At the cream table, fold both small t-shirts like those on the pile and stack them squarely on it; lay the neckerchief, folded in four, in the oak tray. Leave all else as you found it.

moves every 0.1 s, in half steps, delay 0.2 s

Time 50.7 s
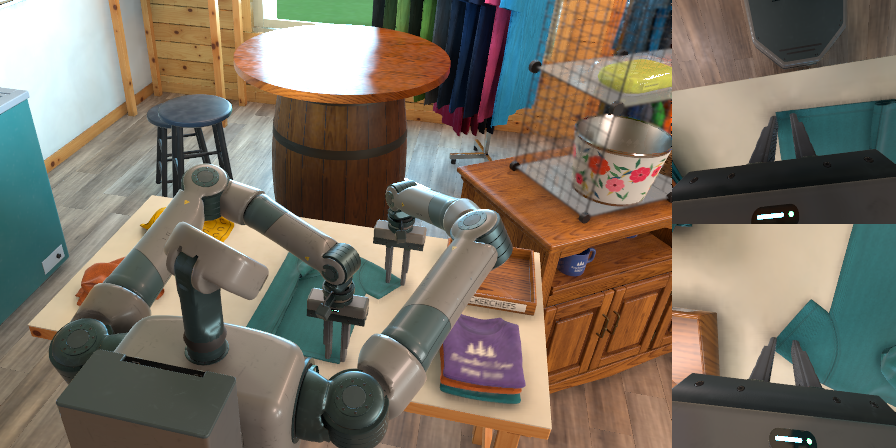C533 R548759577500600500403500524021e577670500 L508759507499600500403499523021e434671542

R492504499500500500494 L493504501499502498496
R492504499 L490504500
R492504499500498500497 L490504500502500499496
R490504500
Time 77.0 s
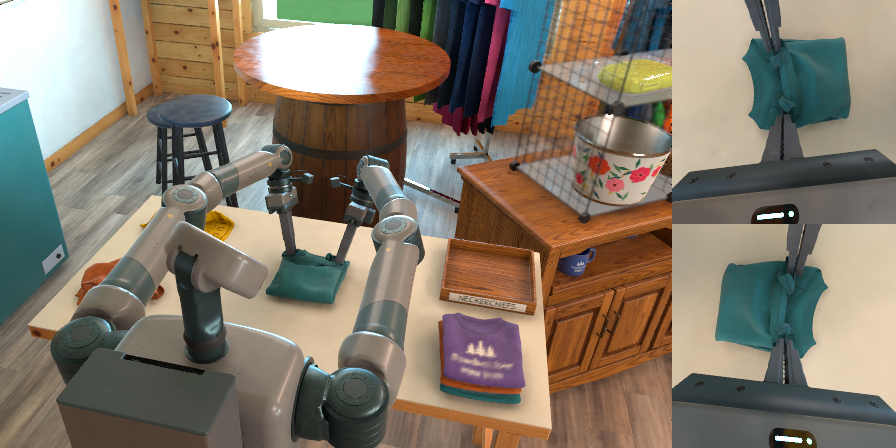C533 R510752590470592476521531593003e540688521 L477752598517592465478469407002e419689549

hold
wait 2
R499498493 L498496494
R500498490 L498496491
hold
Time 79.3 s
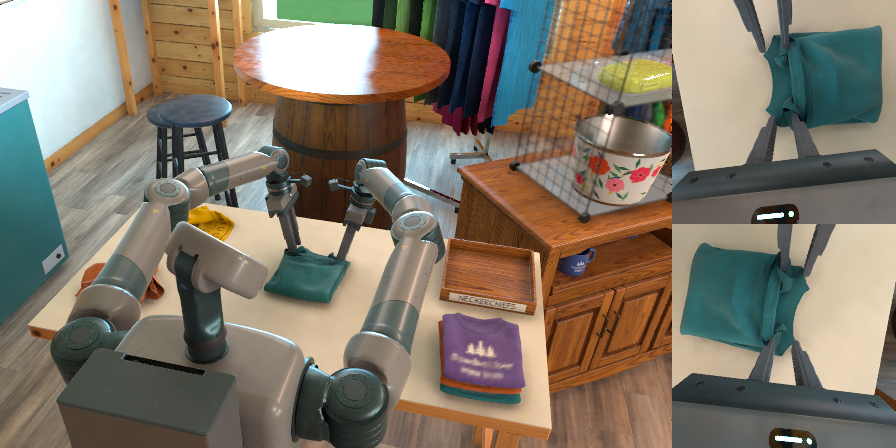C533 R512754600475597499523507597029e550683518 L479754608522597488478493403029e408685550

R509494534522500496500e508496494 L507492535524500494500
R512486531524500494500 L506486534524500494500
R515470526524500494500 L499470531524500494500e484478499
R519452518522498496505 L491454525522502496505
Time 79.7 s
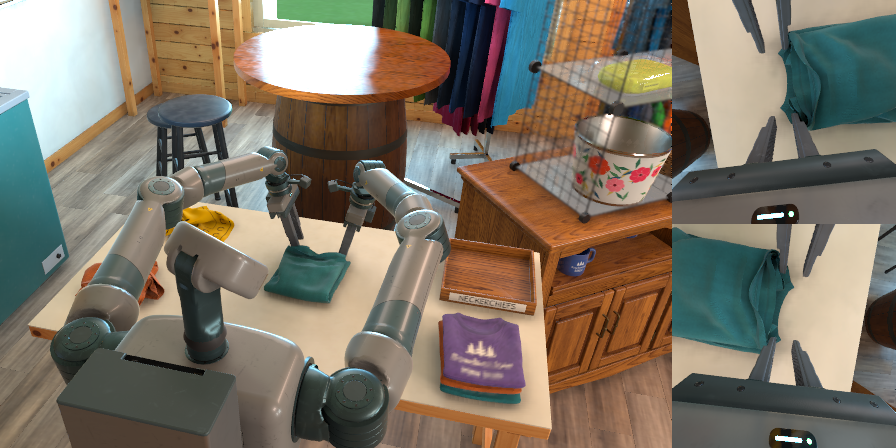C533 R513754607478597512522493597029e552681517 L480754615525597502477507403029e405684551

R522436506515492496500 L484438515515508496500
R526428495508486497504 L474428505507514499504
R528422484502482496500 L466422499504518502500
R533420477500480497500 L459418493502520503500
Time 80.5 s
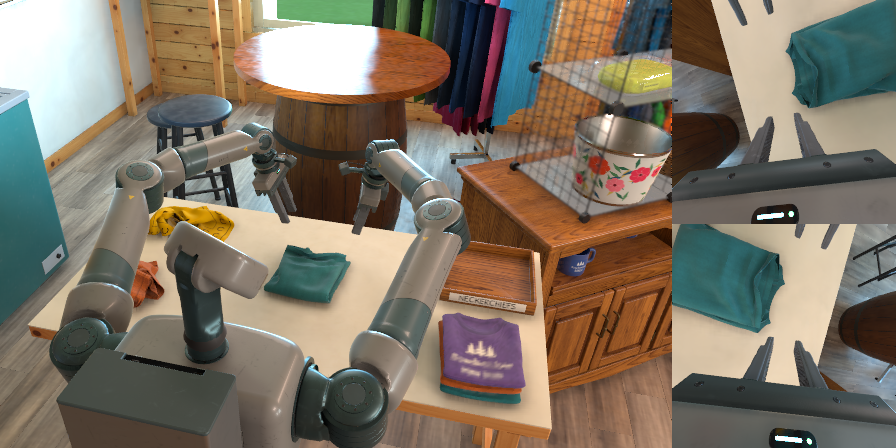C533 R522734608480595523509478597038e561670510 L473734619528595512466522409038e395672549

L498496497
L500500500500500500500
L500498497
hold
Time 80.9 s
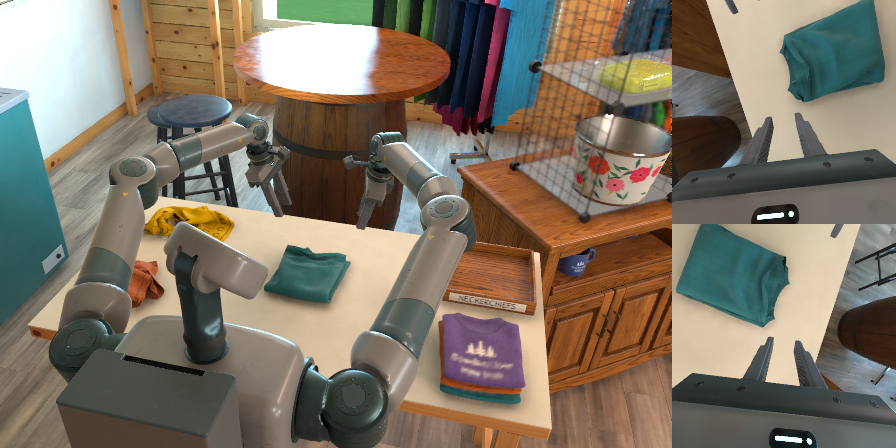C533 R524729606480595522506479597038e562668508 L470729618528595511462521410041e393670548

hold
hold
hold
hold
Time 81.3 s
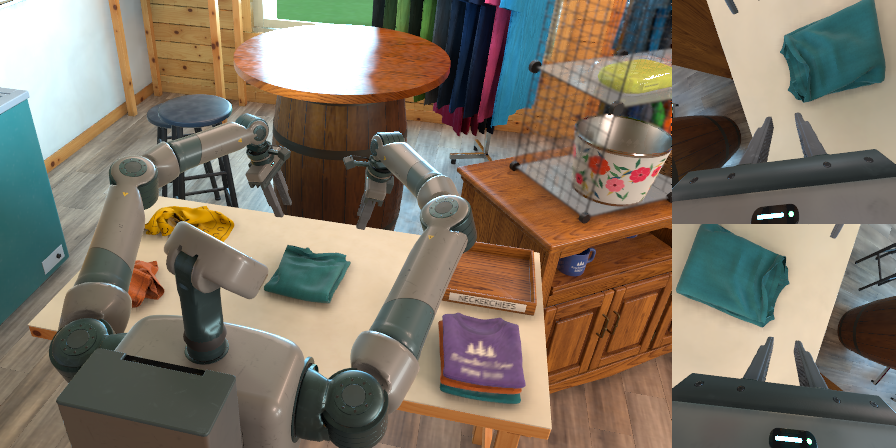C533 R524729606480596522506479597038e562668509 L470729618528595511462522410041e393670548

R499498498
R500498500 L500498500
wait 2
R499498498
hold
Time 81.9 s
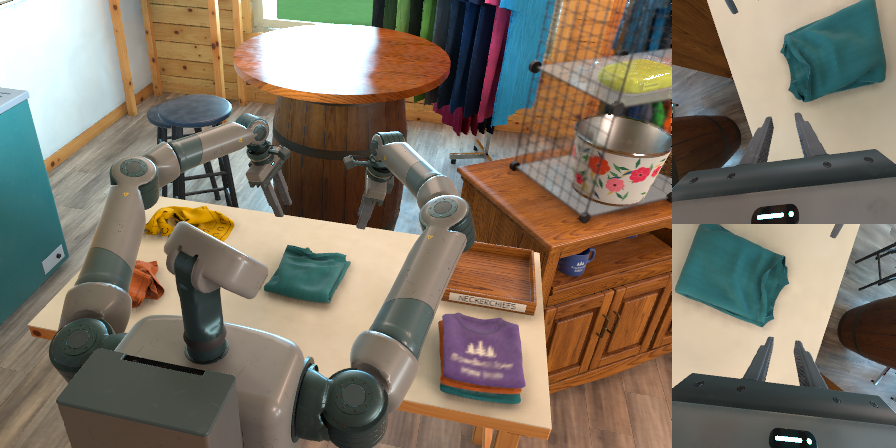C533 R524729606480596522506479598038e562668509 L470729619528595511462521410041e394670548

hold
R485498487496502498506 L483492488498498501500
R469500473492506496515 L464486480494496502504
R447500458485512494500 L437480465488494504500
R433500446481516492509 L419476454484494505500
R426502441478518492500 L410478443482494506500
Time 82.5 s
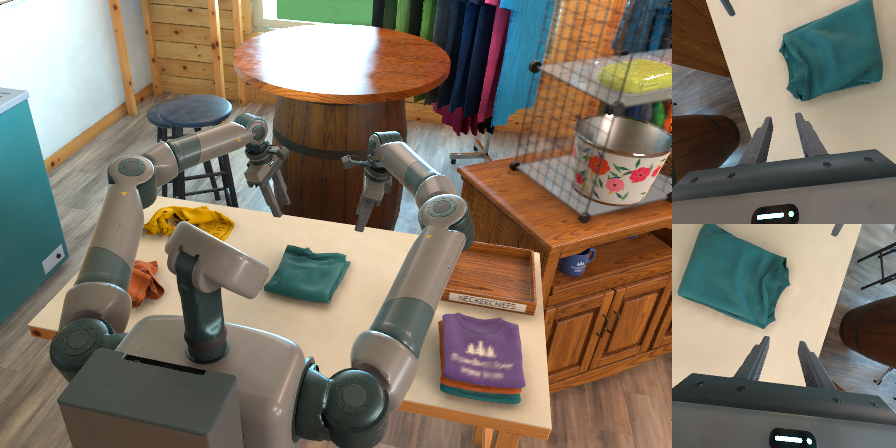C533 R522730605481596520507481598053e561667509 L468729617527596510463520409045e391670548

R426506441478518492508e445480517 L409482439483492508505
R430510445478518492500 L413488436483492508500
R434512447481518492500 L417490435482492506500e435488482
R436524451485514491500 L420496433485492504500
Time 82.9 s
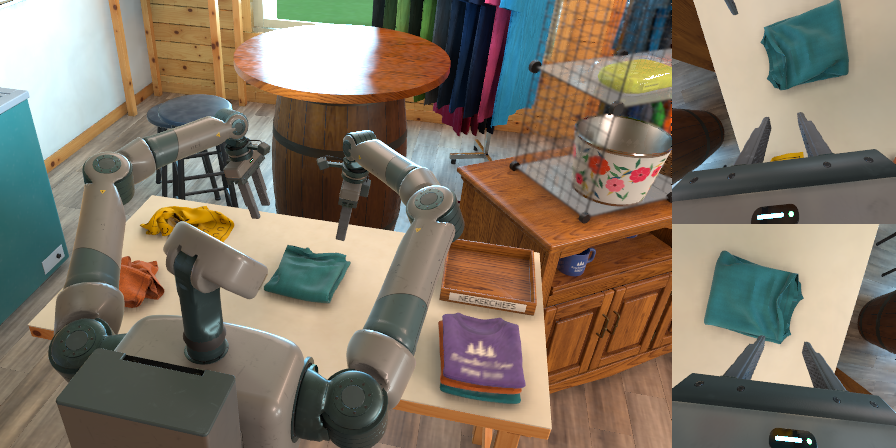C533 R510730595488599510517492598070e555663510 L453725609524597502466510406050e379667545

R440538455491508489500 L422500432490490500500
R443556456494504489500 L425506426493490498500
R447568460497504490500 L428508427495490496500
R457566467497504492500 L443510436496492498500
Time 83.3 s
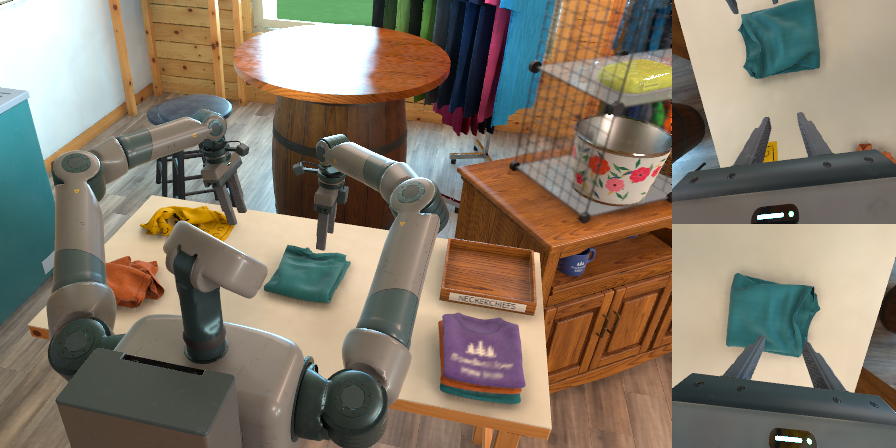C533 R498735587494600502525500597070e547660513 L439725598521598496471502404050e364665540

R469556476 L459508451496492498500
R483534485499502498500 L478504469
hold
L499498493
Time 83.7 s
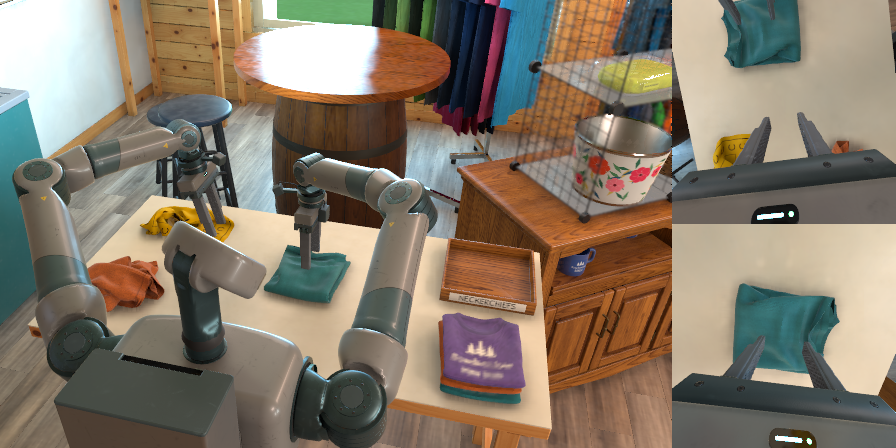C533 R490746581500600500527500596070e542663515 L428727587523597495477501403050e348666534

hold
hold
hold
hold
L503498498
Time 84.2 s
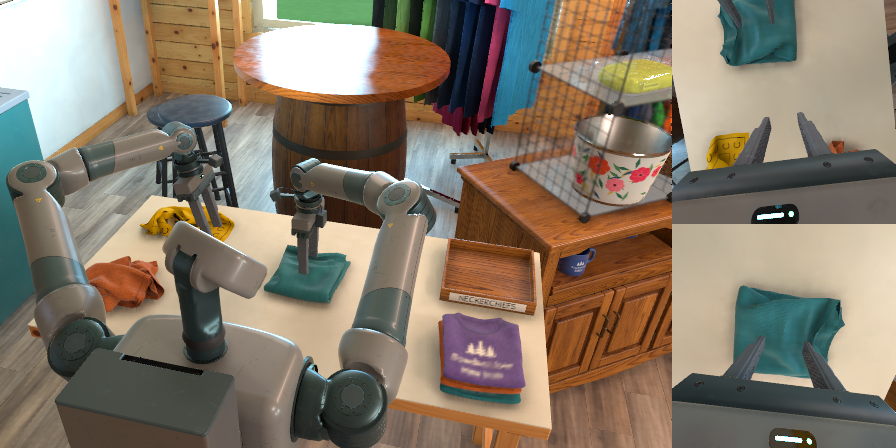C533 R489748581500600500528500596070e542664515 L426727585524597494478500403050e346667533

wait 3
R502502499
R503506498
R503510498
R503512498
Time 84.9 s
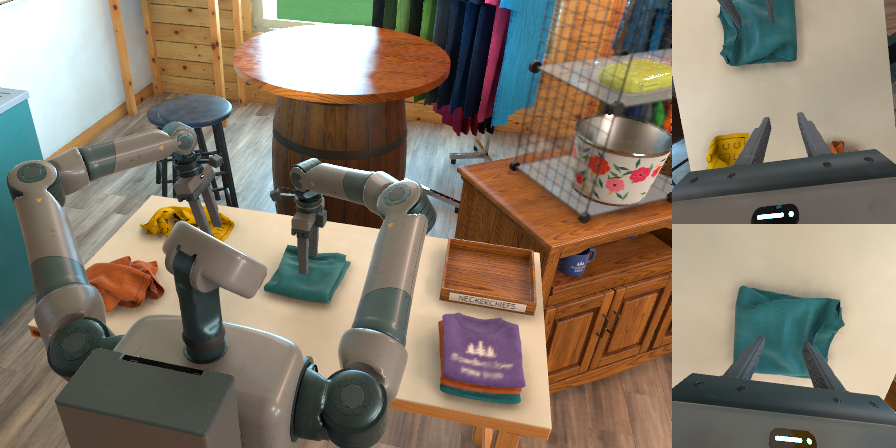C533 R489748581500600500528500596070e542664515 L427727585524597494478500403050e346667533

R502512499
R502512499
R502510499
R502510499502500499512
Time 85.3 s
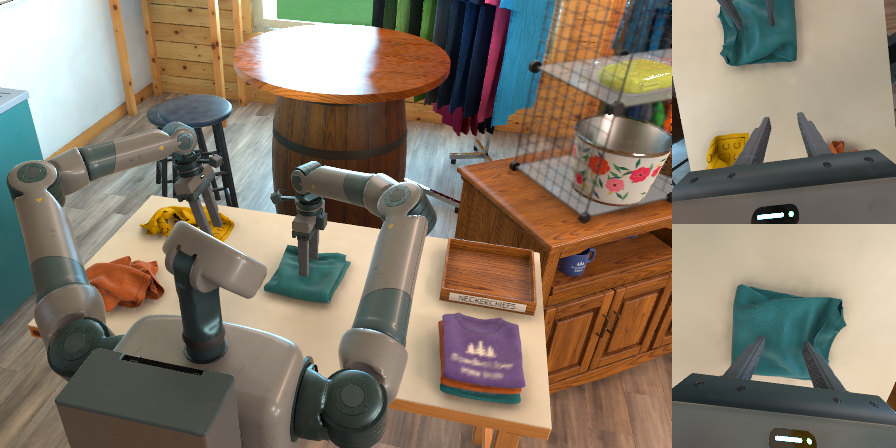C533 R489750581500600500528500596070e542665516 L427727585524597494478500403050e346667533

R502510499
R503510500502498499522
R504508502
R502508503500500500515
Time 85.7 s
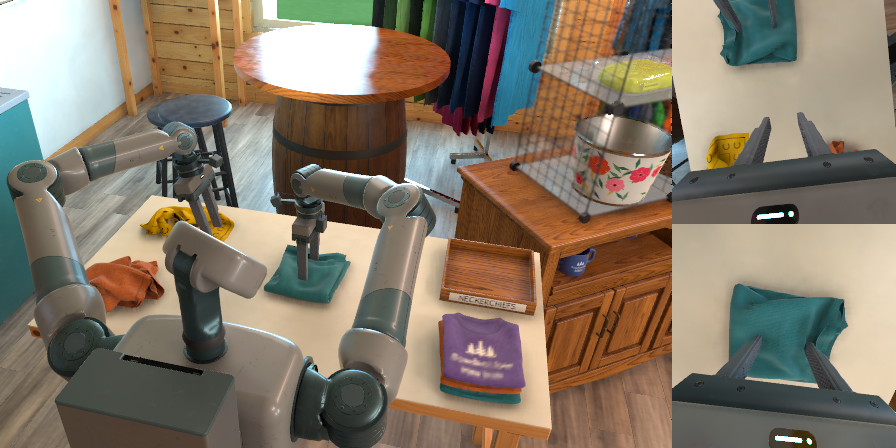C533 R489753581500600500528500596082e542666516 L427727585524597494478500403050e346667533

R502508503
R502510503500500500519
R504510505
R502508503
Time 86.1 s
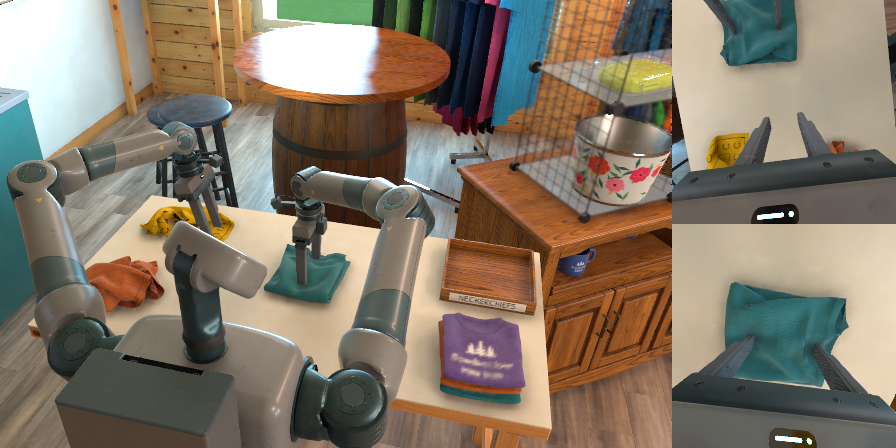C533 R489754582501600500527500596109e542667517 L427727585524597494478500403050e346667533

R501506502
hold
hold
hold
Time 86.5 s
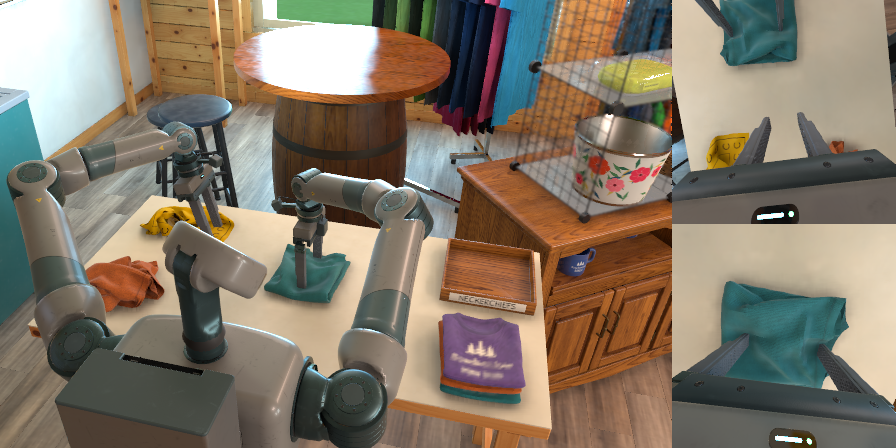C533 R490756583501600500527500596128e541669517 L427727585524597494478500403050e346667533

hold
hold
R500500497
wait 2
R502500499
R502502499501502502500
R502500499501510502500
R503500498501522502500
R503500498500536500500
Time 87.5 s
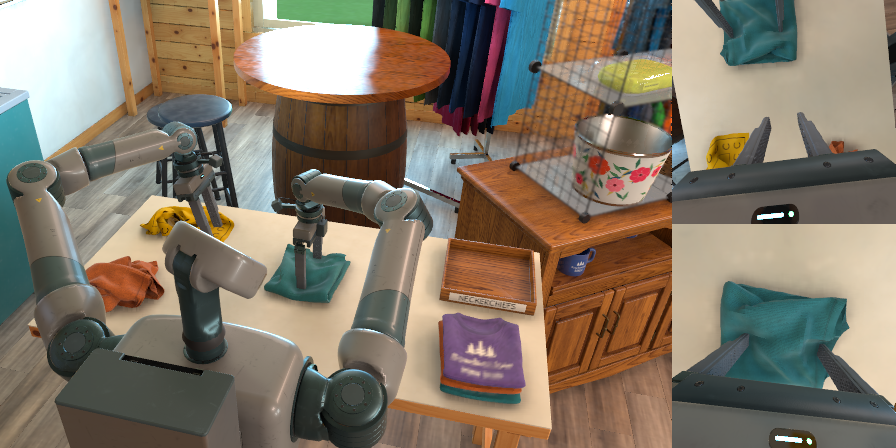C533 R490757583500600500528500596128e541669517 L427727585524597494478500403050e346667533

R500500497500548500500
R500500497502554499500
R500500497502556499500
R502502499502556499500
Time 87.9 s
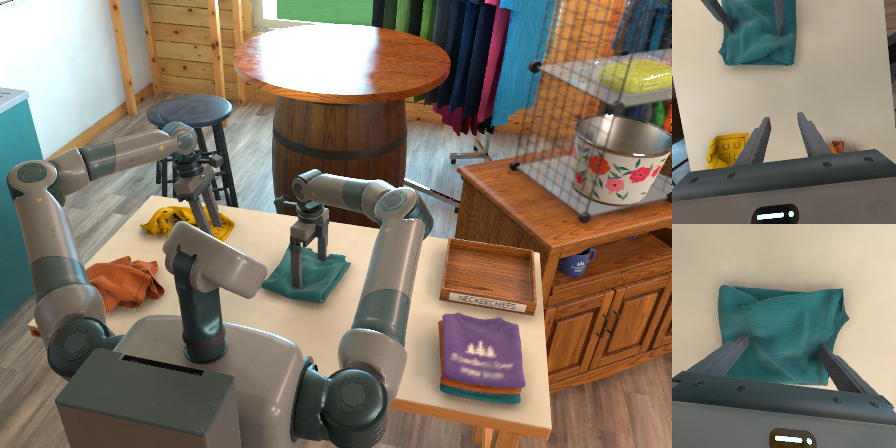C533 R490757583500600500548500588128e541669517 L427727585524597494478500403050e346667533

R502500499500556500500
R502500499500558500500
R502500499502554499500
R502500499503538500500
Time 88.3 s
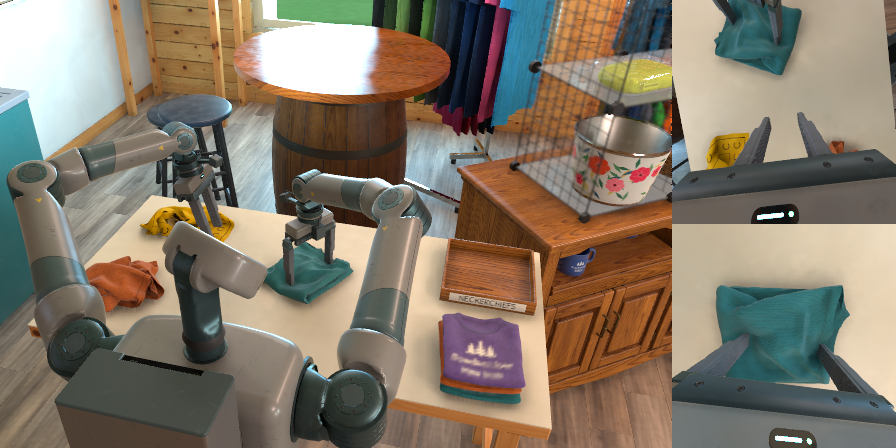C533 R490757583500600500572500569128e540667517 L427727585524597494478500403050e346667533

R502500499
hold
hold
hold
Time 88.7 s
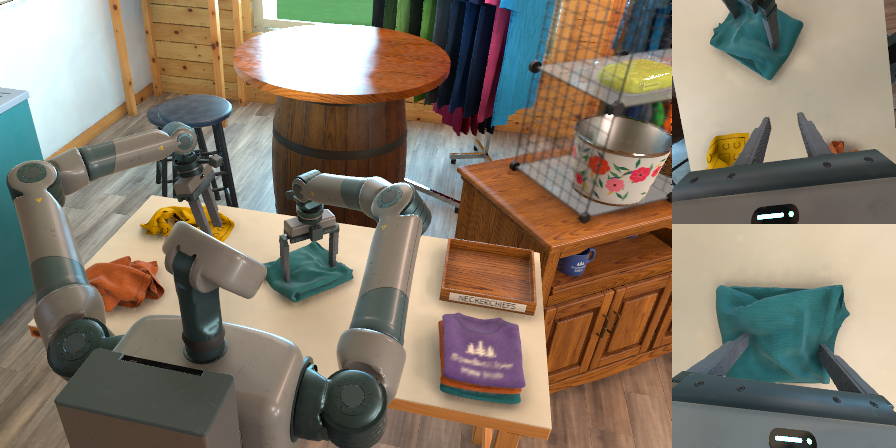C533 R490757583499600500587500549128e539666517 L427727585524597494478500403050e346667533

hold
R502500499498500501500
R502502499497500502500
hold
R503500498
R503500498501508502500
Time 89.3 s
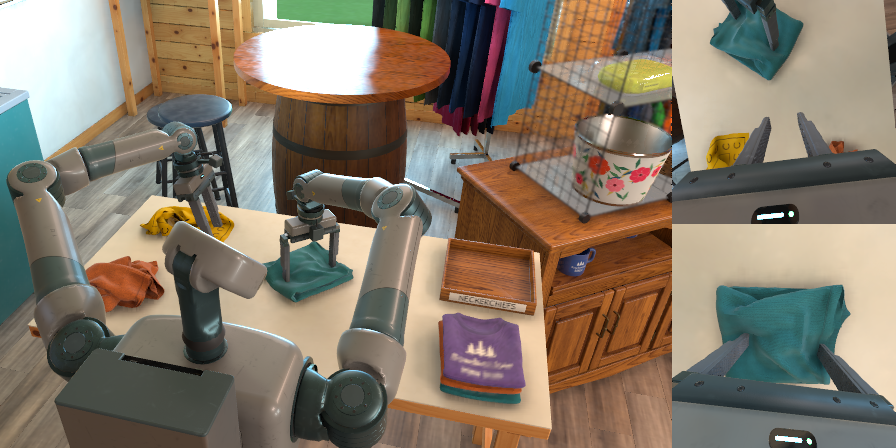C533 R490757583498600499587502549128e540667517 L427727585524597494478500403050e346667533

R503500498501520502500
R502500499502532499500
R502500499502540499500
R502500499502544499500
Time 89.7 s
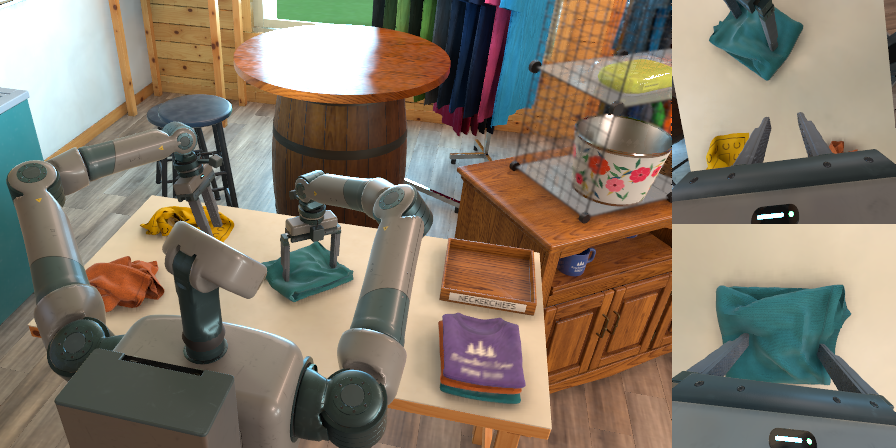C533 R490757583497600499590503542128e540667517 L427727585524597494478500403050e346667533

R502500499500548500500
R503502498500548500500
R500502497500548500500
R502502499502548499500
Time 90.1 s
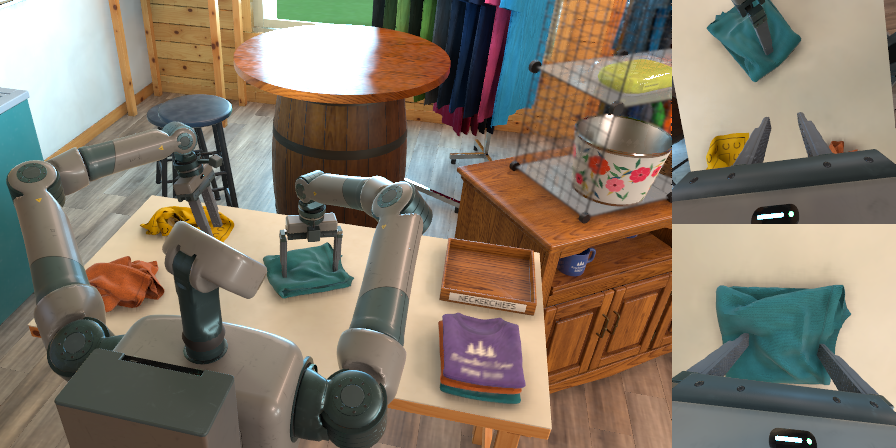C533 R490757583497600500599503517128e540665516 L427727585524597494478500403050e346667533

R502500499502548499500
R503500498502548499500
R503502498500546500500
R503502498500546500500
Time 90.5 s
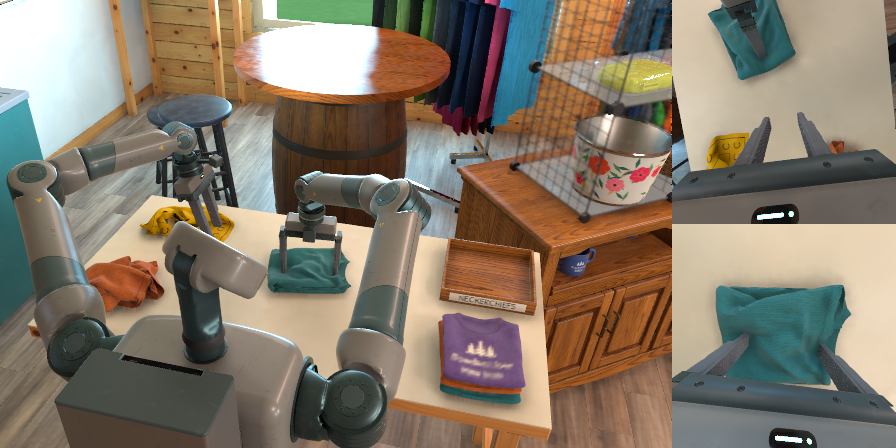C533 R490757583497600501599503488128e539663516 L427727585524597494478500403050e346667533

R503500498500548500500
R503500498499548498500
R502500499499548498500
R500502497500548500500
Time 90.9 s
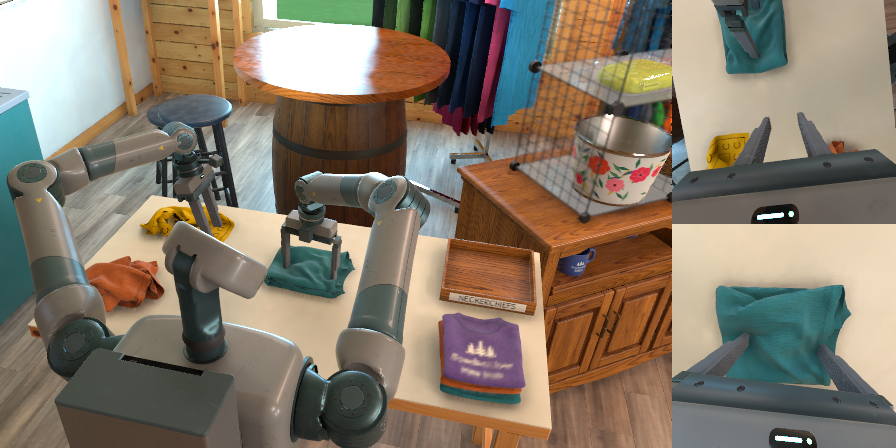C533 R490757583498600502592503460128e538661515 L427727585524597494478500403050e346667533

R502502499502548499500
R503500498500548500500
R502500496500548500500
R503502498500548500500
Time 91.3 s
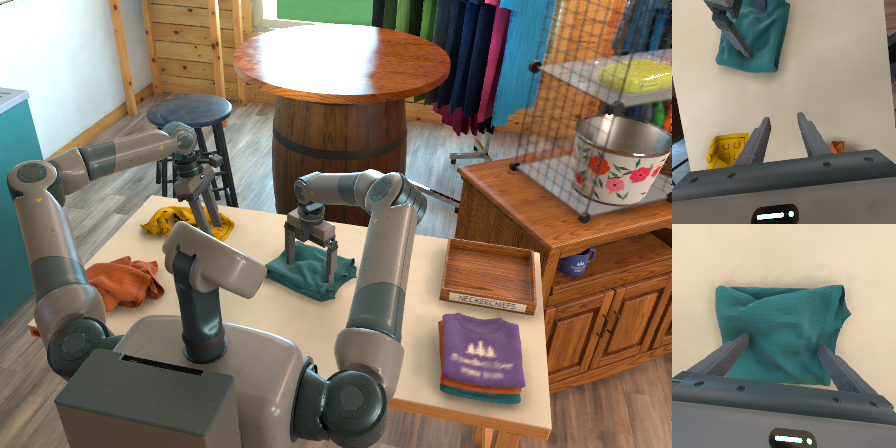C533 R490758583498600503576503435128e536659515 L427727585524597494478500403050e346667533

R502502496499546498500
R502502496499546498500
R500500497500548500500
R503500498500548500500
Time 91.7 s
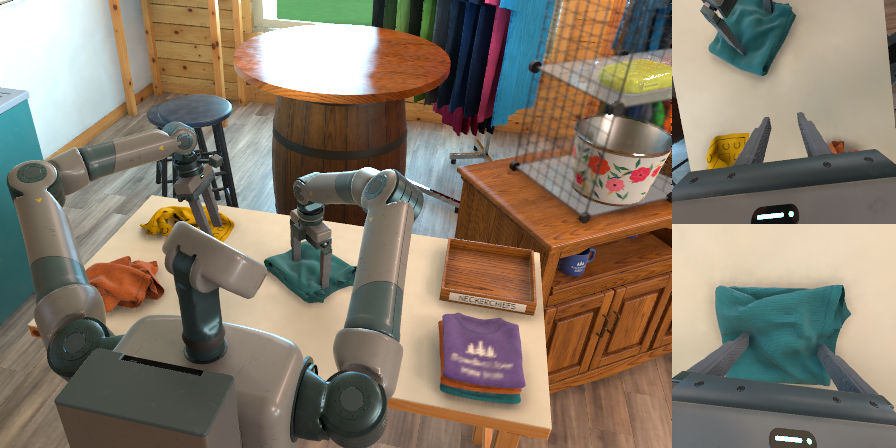C533 R490758583499600503555503416128e534657515 L427727585524597494478500403050e346667533

R503502498500548500500
R503502498500548500500
R500500497500548500500
R500502497500548500500
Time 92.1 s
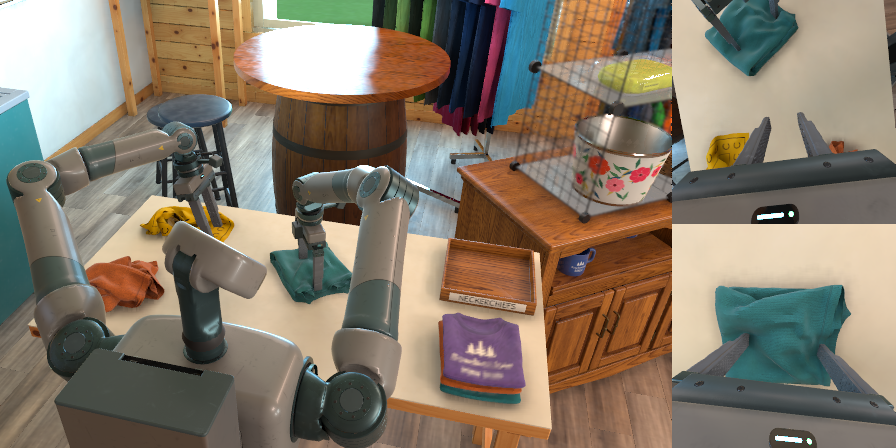C533 R490758583500600503529503404128e532655514 L427727585524597494478500403050e346667533

R500502497500546500500
R503502498500548500500
R503500498500546500500
R502500496500544500500
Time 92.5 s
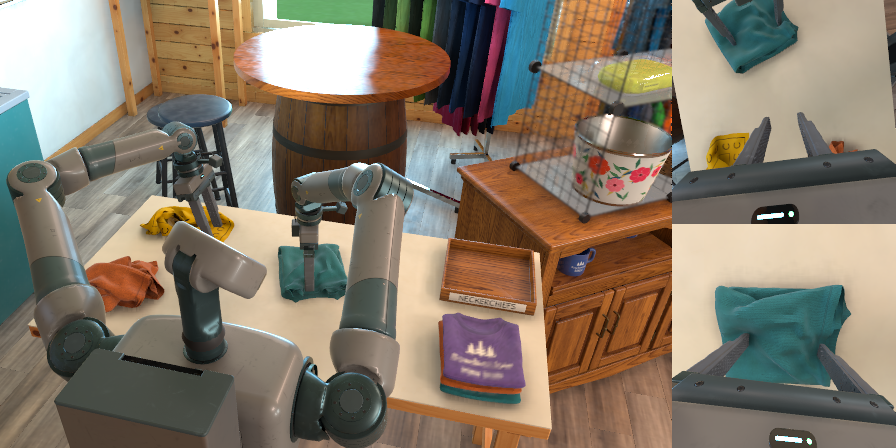C533 R490758583501600503500503400128e529653514 L427727585524597494478500403050e346667533

R502502496500538500500
R500502497500532500500
R502502496500526500500
R500502497500518500500
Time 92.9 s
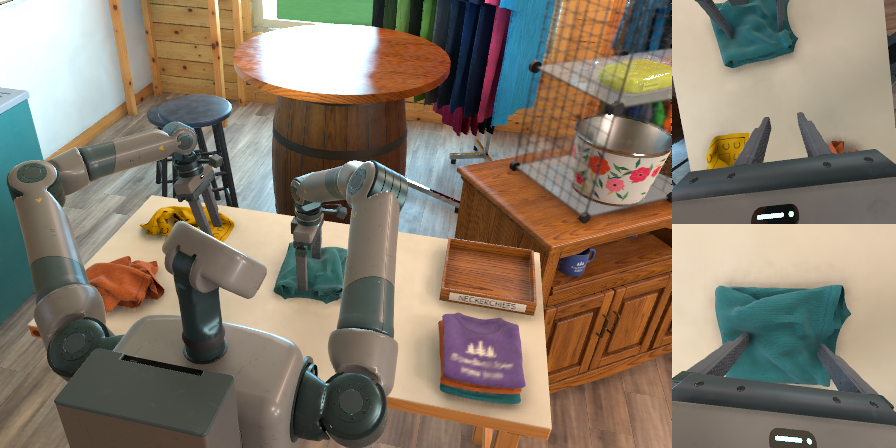C533 R490758583502600503475504403128e526652513 L427727585524597494478500403050e346667533

R500502497
hold
hold
R502482496498494501500e512510503
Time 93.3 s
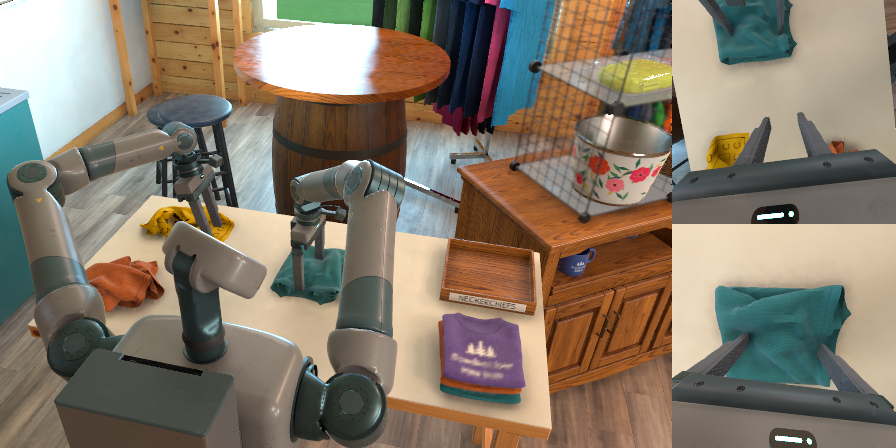C533 R490758583502600503465504406128e525651513 L427727585524597494478500403050e346667533

R502460496496486501497e527514502
R503442498495476504500e537514502 Le506496501
R503436498495466504495e540516502
R505444496498460504496e542518503 L502496496503500500500
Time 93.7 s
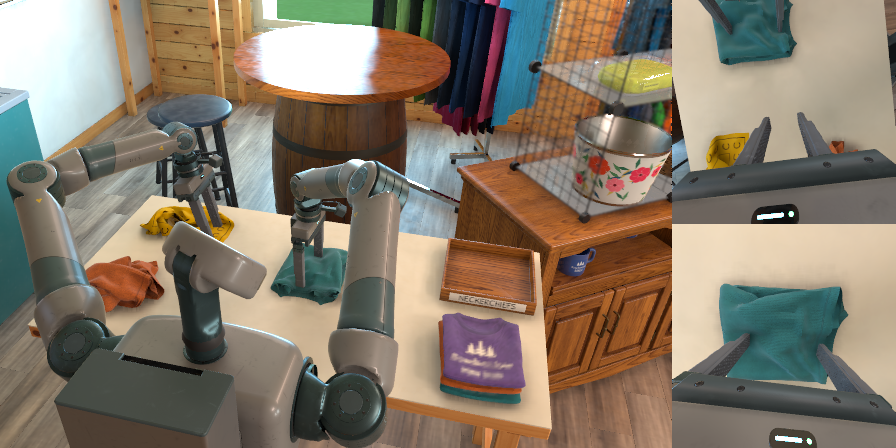C533 R490754583502600502470502405125e527651513 L427727585524597494478500403050e346667533

R507458492500456503496e544522501 L504498495
R513468490502456503500e543516500 L505500494
R516472488502456503495 L509500493
R522474486502456503500 L513500490502500499500
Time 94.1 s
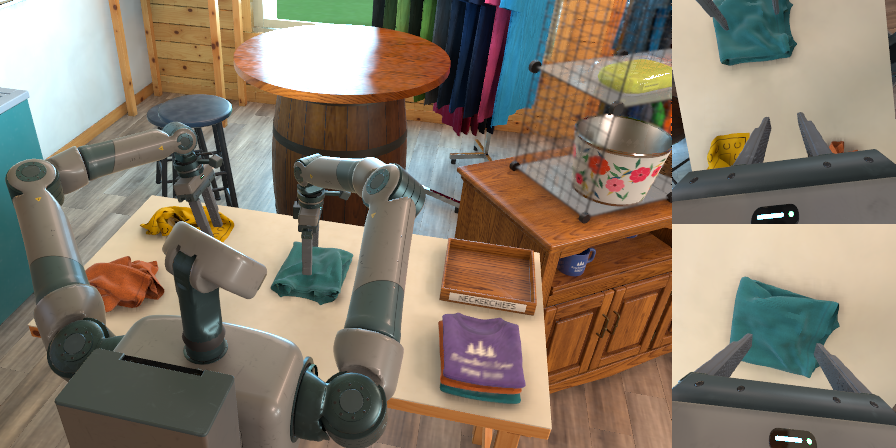C533 R491745582499600501494500400116e534653513 L427727585524597495478501403050e346666533

R522476483502454503495 L513502487
R524480482502454503500 L515502486503500500500
R525482480502456503495 L515502486
R527484479502456503500 L516502485503500500500
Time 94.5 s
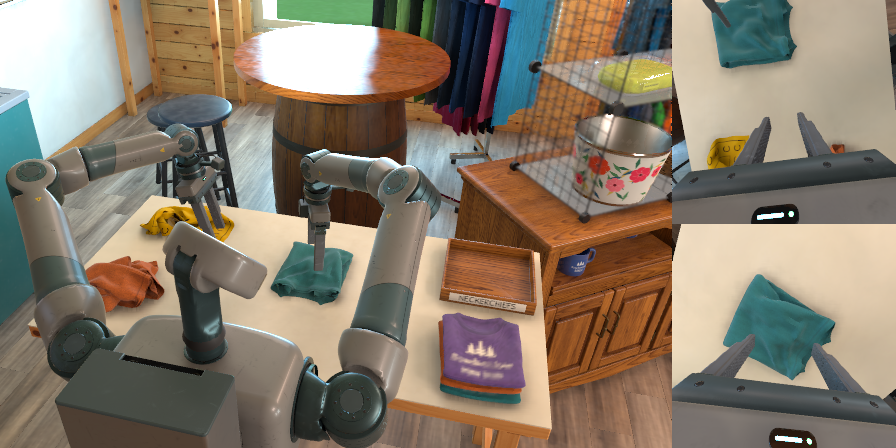C533 R494741580497600502521502402106e542653511 L429727583524597496478501403050e346666533

R528486478502456503495 L516502485
R526488478502454503500 L516502485502500499500
R524490479502454503495 L516502485
R524492479502456503500 L516504485502500499500
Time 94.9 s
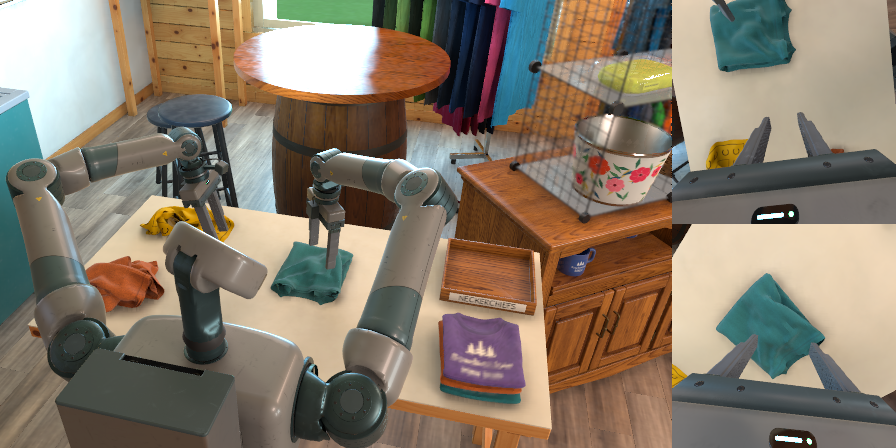C533 R498738577495600502547504412096e550652508 L431728581524597497478503403050e346665533

R521494478502456503496 L517504487
R520496480504456502500 L517504487503500500500
R515498481507456502496 L519504485
R515500481507456502500 L519504485
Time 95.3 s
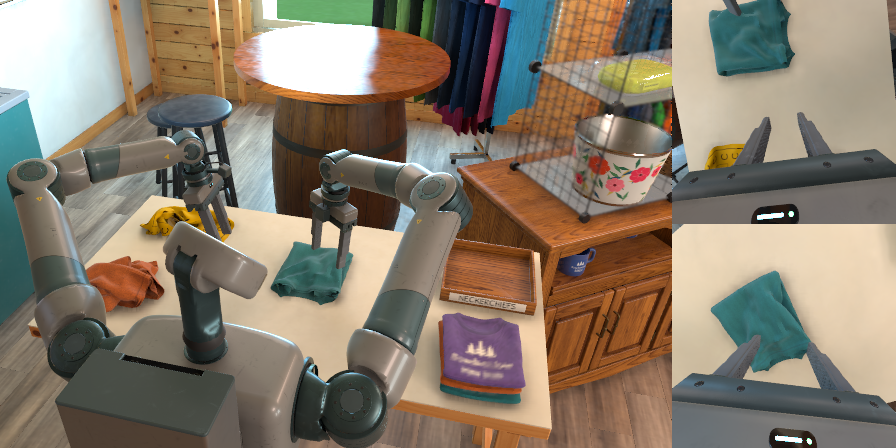C533 R502737574493600502569507428087e557653505 L434729579524597498478504403050e347665533

R516498478508456501497 L519504485502500499500
R514498476508456501500 L520506487
R514498476508456501496 L520506487502500499500
R514498476507456499500e529506485 L520506487503500500500
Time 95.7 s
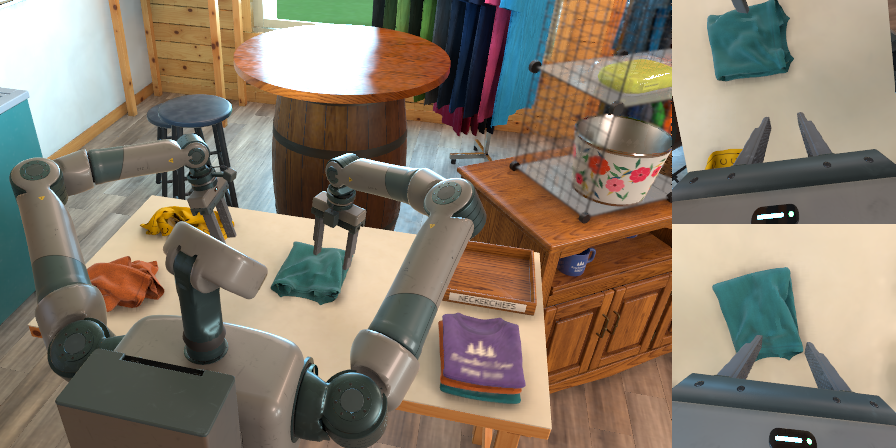C533 R505737571491599504586510450080e563655503 L437730577524597499478505403050e348665533

R516498478507458499500e526506485 L520506487
R509498483506470501500 L514504489
L508502494502500499500
hold
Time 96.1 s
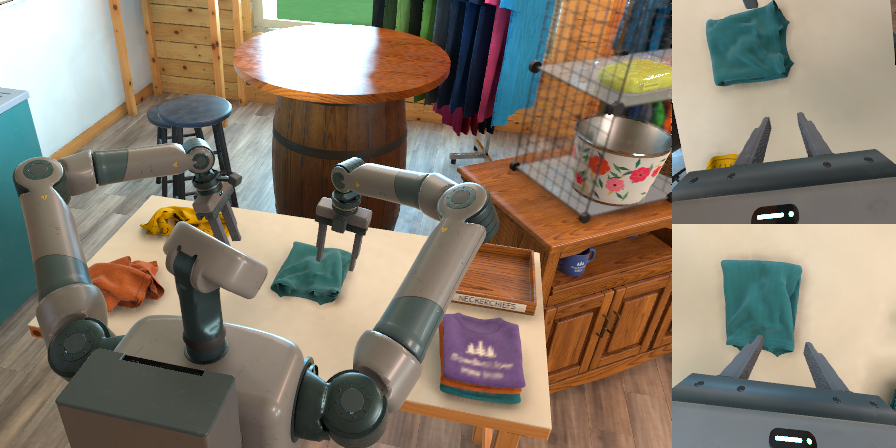C533 R507737567489599507596512474076e569655499 L441732575524597500478506403050e349665534

hold
L500498497
R502498496502498499497 L502498496
R504498489504486499500 L509502493
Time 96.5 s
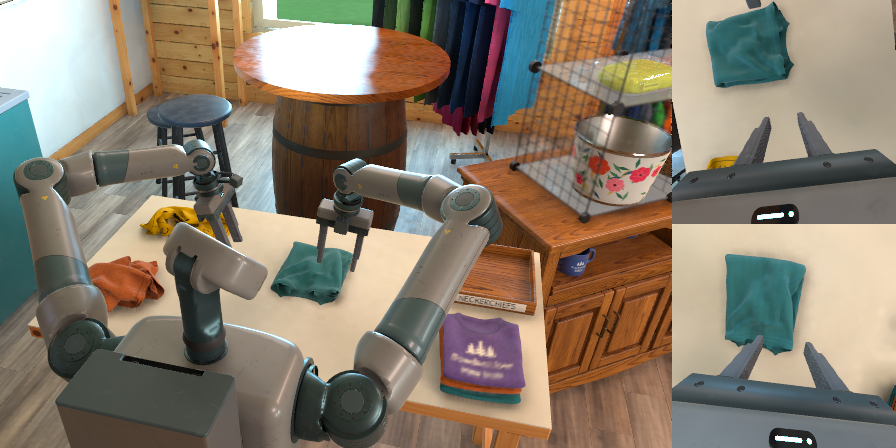C533 R507737566489599507597513478076e571656498 L441732575525597501478506403050e349665534

R509498483507470499496 L517504489e512496506
R510498477508460501500 L522508486503500500500e516496508
R512498476508456501496 L523508484e515496506
R507498477508456501500 L523510484e516500508
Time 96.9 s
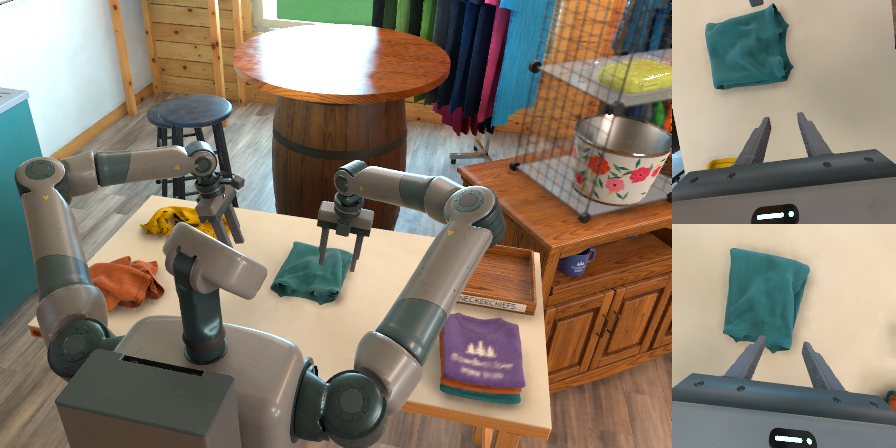C533 R508737565488599508599513489069e572656497 L443733574525597501478506403050e350665534

R506498478507456499497 L525510486502500499500
R504498479507456499500 L525510486
R504498482510456500497 L525512486502500499500
R502498483510456500500 L525512486
